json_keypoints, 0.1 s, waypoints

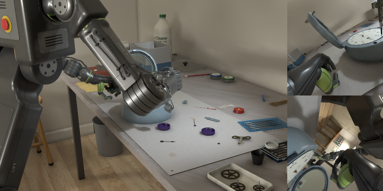R 363 -133 158, 62 78 -9, -78 62 -10, 0, tips 19 36 106, 19 52 107, 7 45 63, -10 43 56, -22 42 51. L 448 44 26, 16 -34 -93, -83 47 -31, 3, tips 17 -34 107, 18 -60 107, 6 -43 74, -10 -40 66, -21 -39 59. Base. Camera -638 -989 554, 74 59 -33, 61 -79 -4
{"right": {"points": [288.0, -226.2, 168.7, 370.6, -139.1, 158.8, 354.9, -126.8, 156.9], "thumb": [18.7, 36.1, 106.4], "index": [19.1, 52.2, 107.3], "middle": [6.7, 45.5, 62.6], "ring": [-10.2, 42.9, 56.2], "little": [-21.9, 41.9, 51.2]}, "left": {"points": [429.4, 84.5, 137.3, 438.8, 49.2, 22.4, 457.5, 38.5, 29.5], "thumb": [17.4, -33.9, 106.6], "index": [18.3, -59.7, 107.4], "middle": [6.1, -43.4, 74.2], "ring": [-10.0, -40.2, 66.2], "little": [-21.4, -39.3, 59.4]}, "base": [0.0, 0.0, 0.000]}

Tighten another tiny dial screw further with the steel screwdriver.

{"right": {"points": [287.6, -226.4, 166.3, 370.9, -140.0, 156.2, 355.3, -127.5, 154.3], "thumb": [19.0, 48.1, 100.6], "index": [23.0, 36.6, 93.0], "ring": [-10.7, 42.5, 55.6], "little": [-21.2, 41.0, 51.9]}, "left": {"points": [429.2, 83.4, 137.5, 438.8, 49.1, 22.3, 457.8, 38.5, 29.3], "thumb": [17.3, -33.7, 106.7], "index": [18.2, -59.8, 107.5], "middle": [5.8, -43.1, 74.4], "ring": [-10.1, -40.0, 65.3], "little": [-21.1, -39.3, 59.5]}, "base": [-0.4, -0.2, 0.000]}
